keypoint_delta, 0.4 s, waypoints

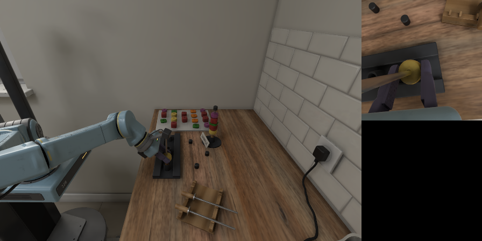R -48 435 479, 68 73 0, 0 0 -100, 33. Camera 503, 0 50 87, 100 -1 0

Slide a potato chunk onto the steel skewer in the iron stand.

R500500500500501511501501489
